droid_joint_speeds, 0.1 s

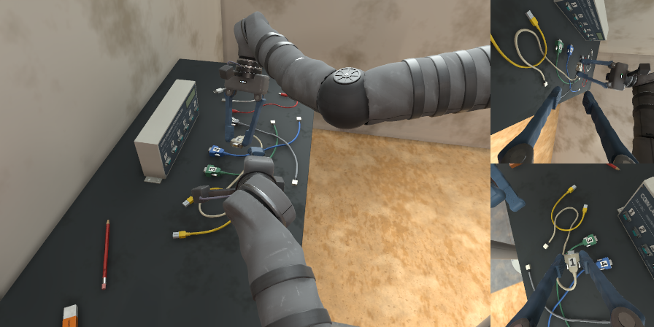R joints 75 -11 83 71 67 145 -8, 609 -353 96, 8 49 -87, 97 -25 -5, 30. L joints 59 14 -70 88 -114 48 -130, 548 -203 148, 13 -86 -50, -1 -51 86, 47. Camera 485 296 635, 12 -72 -69, -99 -16 0

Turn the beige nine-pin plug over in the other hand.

[0.32, 0.02, 0.48, -0.21, -0.49, -0.16, -0.56, 1.00, -0.27, -0.30, 0.16, -0.43, 0.18, -0.40, -0.17, 0.62]
